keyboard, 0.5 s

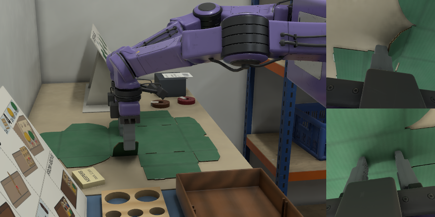R -121 469 1302, 0 100 0, -15 0 99, 50. L -86 431 1073, 0 100 0, -15 0 99, 0. Base. Camera 484, 0 30 96, 100 0 0

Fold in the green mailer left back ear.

L> a12 f17 w74
